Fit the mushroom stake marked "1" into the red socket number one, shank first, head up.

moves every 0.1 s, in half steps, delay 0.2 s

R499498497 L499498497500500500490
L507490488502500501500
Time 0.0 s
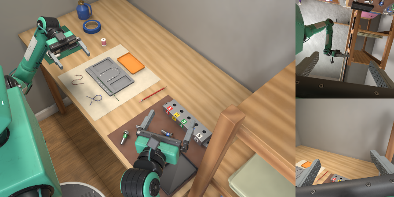C552 R514656356540507591591484461110e511727255 L425687441561519423579500562110e339750466

L519478474506498506486
L537468459511496509500
L551460442514496512490
L554464437514496512500
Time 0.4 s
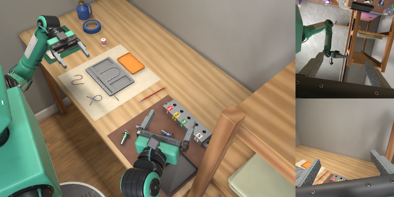C552 R514656356540507591591484461110e511727255 L429684438561523424578501563091e340746469

L548474444512496511500
L543480448511496509490e501374556
R497498498 L540488454511496509500e514392545
L536498456509496508500e560452527
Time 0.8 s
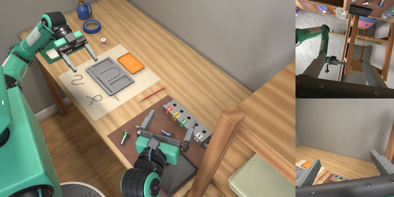C552 R514656357540507591591484461110e511727255 L442677424559538429576501565071e343716488

L538502457508496509500e600502518
L542504455510496510490e622512512
L551514442514496512500e637500506
L557528431515496513500
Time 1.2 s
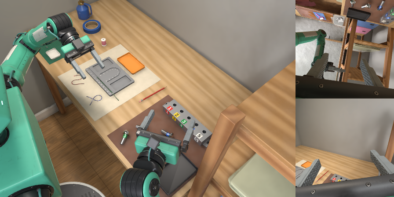C552 R514656357540507591591484461110e511727255 L449677416558547434575502567062e355710492

L558542430517496514500
L556552433516494516500
L553560438514494515500
L550568443514496512500
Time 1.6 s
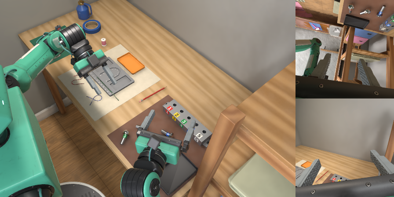C552 R514656356540507591591484461110e511727255 L462685401554561442572502569061e385709492

L546574448514496512500
L541578452514496512500
L539584455512496511500
L537588459510496510500
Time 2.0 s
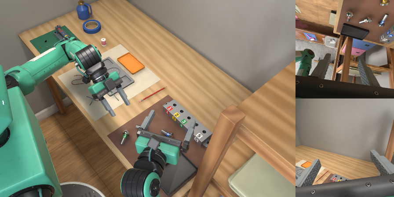C552 R514656356540507591591484461110e511727255 L473701389549572450570502571061e406710485

L532590463511498509500
L530592467511498509500
L527594469510496510500
L522594473508496509500
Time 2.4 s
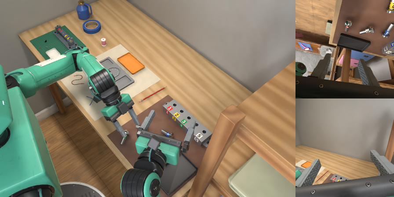C552 R514656356540507591591484461110e511727255 L482720380544580458568501573061e417717477

L516590479508498507500
L512582486508498507500
L508566491506498506500
L503546495
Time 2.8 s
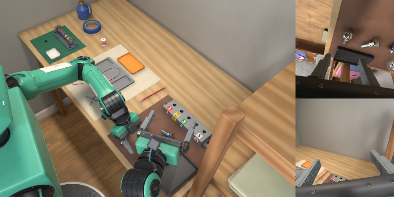C552 R514656356540507591591484461110e511727255 L487743374538586465567501575061e421727469

L500522500502500501500
L497504501
hold
hold
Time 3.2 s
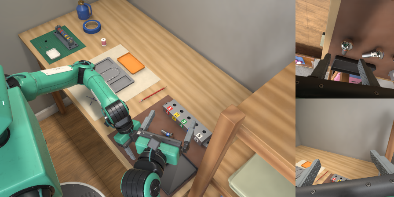C552 R514656356540507591591484461110e511727255 L488749374537587467566500575061e421730467

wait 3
L495496502
hold
L497498501
hold
hold
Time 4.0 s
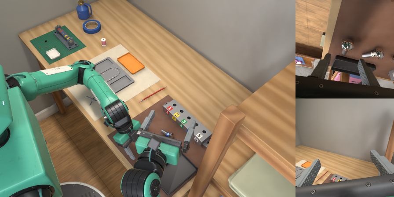C552 R514656356540507591591484461110e511727255 L488749374537587467566500575061e421729467

L500510500
L504526498501502498500
L506538497501504498500
L507544495500506500500
L505544496
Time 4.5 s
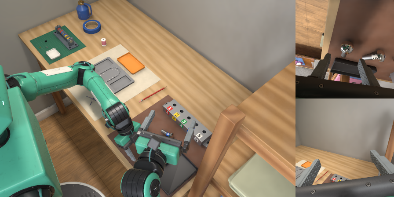C552 R514656356540507591591484461110e511727255 L489753373537587467567500574061e420731467

L504538498
L501526498
L498516499
L497508501
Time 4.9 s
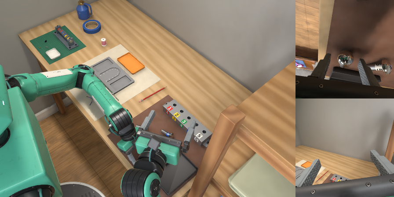C552 R514656356540507591591484461110e511727255 L490762372536587466569500573061e419735466

hold
hold
L497498501500500500460
L497498501500500500460
L497498501500500500460
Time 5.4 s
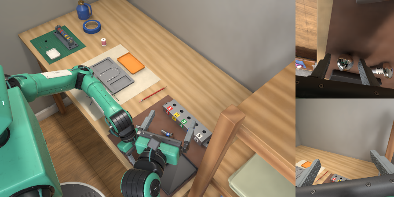C552 R514656356540507591591484461110e511727255 L490764372536587466569500573060e418736465

L498498499500500500466
hold
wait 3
L499484502503506495500
L500468504508510491500
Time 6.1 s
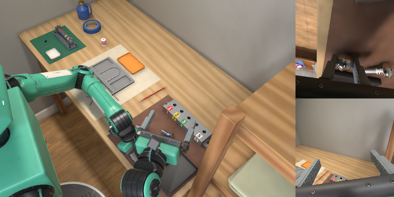C552 R514656356540507591591484461110e511727255 L490764372536587466569500573034e418736465

L503456511512516486500
L507450516515522481500
L511450522518524480500
L515456527520522481500
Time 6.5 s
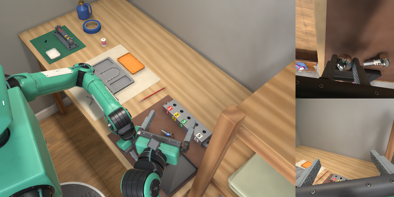C552 R514656356540507591591484461110e511727255 L491759374539586468574491567034e420732467

L517460530520522481500
L518464533522522482500
L518466538523522483500
L520470539523522483500
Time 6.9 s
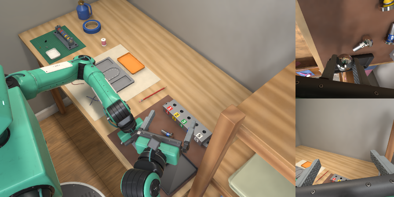C552 R514656356540507591591484461110e511727255 L495748380547584474582469548034e421721472

L520474539523522483500
L521476540525520484500
L521476540526520487500
L521478540526520487500
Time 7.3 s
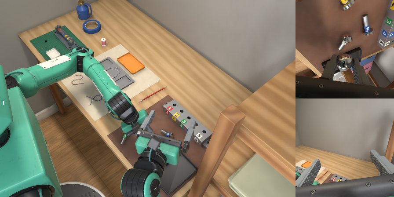C552 R514656356540507591591484461110e511727255 L499743388553582479584453529034e421715476

L522480542527520488500
L522482542529518489500
L520484541529518489500
L520486541528518491500
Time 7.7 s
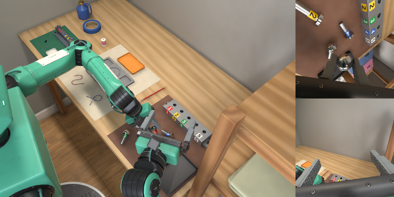C552 R514656356540507591591484461110e511727255 L505739397558580487581442505034e420708479

L522486542530518492500
L523488541530518492500
L521488540531516494500
L520490541531516494500
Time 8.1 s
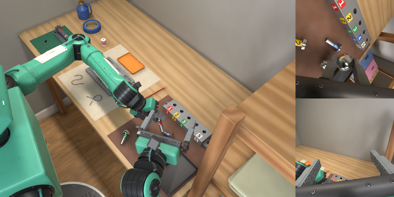C552 R514656356540507591591484461110e511727255 L510737406563578497576438480034e419701481

L520490541532516495500
L520492541531516497500
L520492541532516500500
L520496541532514500500
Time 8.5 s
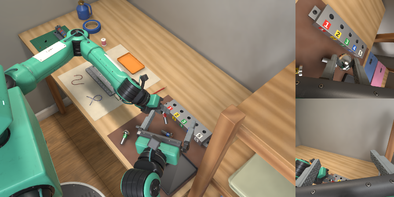C552 R514656356540507591591484461110e511727255 L516735416567574508568444453034e419694482

L521496540532514500500
L520498539533514503500e508474498
L521498540533514503500e513474493
L520500539533512503500e509478496
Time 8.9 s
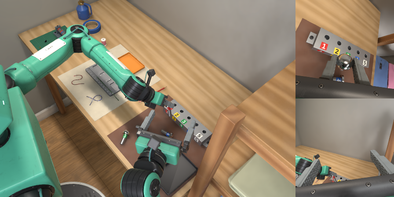C552 R514656356540507591591484461110e511727255 L522735425568571518561458433034e420689482

L520502539534512505500
L518506538533512507500
L515510534530510508500
L514514528528508507500
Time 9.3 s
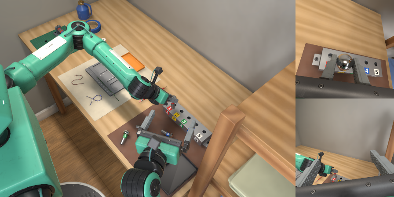C552 R514656356540507591591484461110e510727255 L527736434568568529555480419034e422684481

L508516518522508506500
L503516511514506503500
L499508506506502501500
L497500501
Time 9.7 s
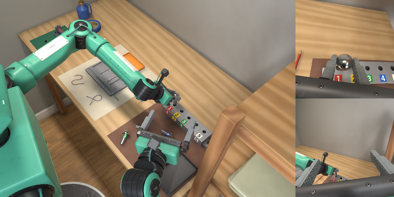C552 R514656356540507591591484461110e510727255 L530739439567565536550497413034e425684479

hold
hold
L497498501
L499502502
L498506503
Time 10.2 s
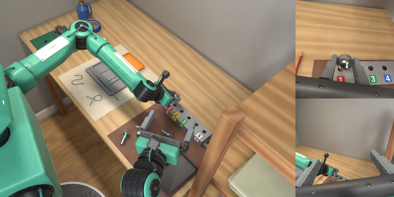C552 R514656356540507591591484461110e510727255 L530741440567564538549500413034e425684479

L496506502501500498500
L496506502
L497508501501500498500
L497508501
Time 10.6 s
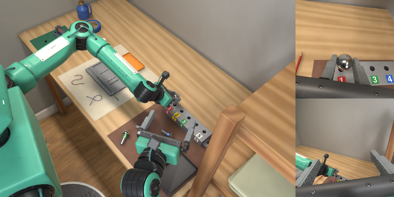C552 R514656356540507591591484461110e510727255 L530742441567564538549500413034e425685479

L497506501
L497504501
L498504499
L498506499
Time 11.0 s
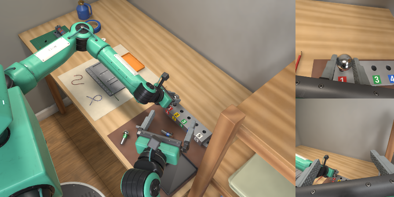C552 R514656356540507591591484461110e510727255 L530744441567564538549500413034e425686479

L498506499
L497506501
L497508501
L497508501
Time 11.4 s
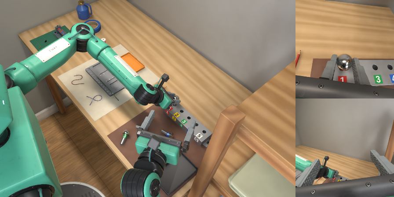C552 R514656356540507591591484461110e510727255 L530747441567564538549500413034e425687479

L497508501
L497508501
L497508501
L497508501
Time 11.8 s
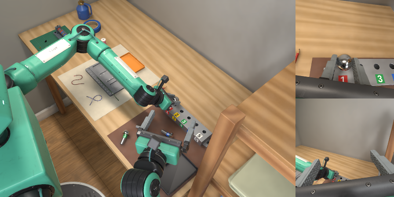C552 R514656356540507591591484461110e510727255 L530749441567564538549500413035e425689479

L497508501
L497508501
L496508500
L496508500
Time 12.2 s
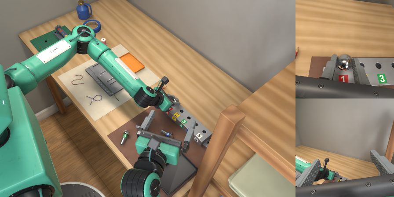C552 R514656356540507591591484461110e510727255 L530751441567564538549500413035e425690478

L496508500
L496506500
hold
hold
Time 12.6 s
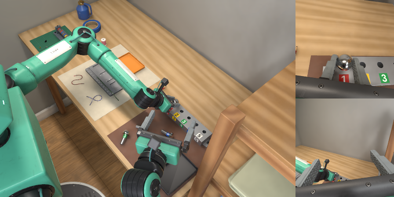C552 R514656356540507591591484461110e510727255 L531753441567563538549500413034e425691478

hold
L497498501500500500500
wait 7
L497498501500500500516
hold
hold
hold
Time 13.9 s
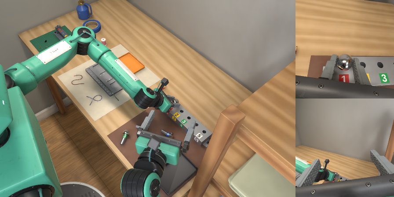C552 R514656356540507591591484461110e510727255 L530753441567563538549500413051e425691478

L497496498500500500520
L488486493
L477472487
L462454481
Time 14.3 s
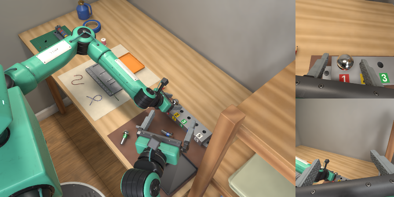C552 R514656356540507591591484461110e510727255 L530752441567564538549500413070e425691478

L451440472
L446438469
L446442469
L454456476
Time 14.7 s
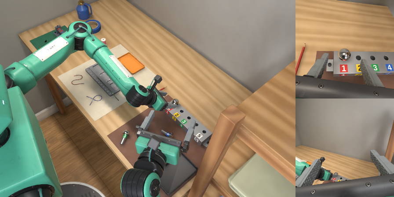C552 R514656356540507591591484461110e510727255 L521742436567563538549500413070e423686481

L469468482
L484484491
hold
L497498501
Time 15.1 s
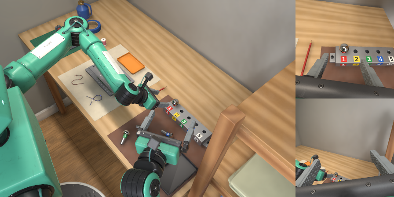C552 R514656356540507591591484461110e510727255 L513733431567563538549500413070e420681482

hold
hold
hold
hold
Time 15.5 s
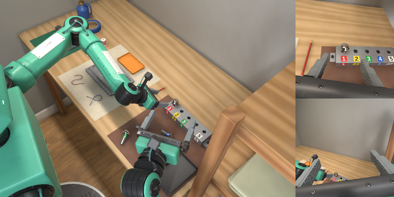C552 R514656356540507591591484461110e510727255 L513733431567564538549500413070e420681482

hold
hold
hold
hold
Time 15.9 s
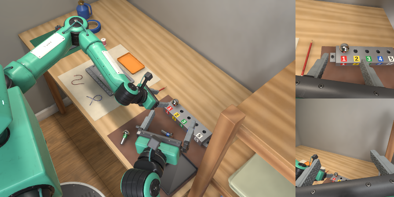C552 R514656356540507591591484461110e510727255 L513733431567564538549500413070e420681482

done
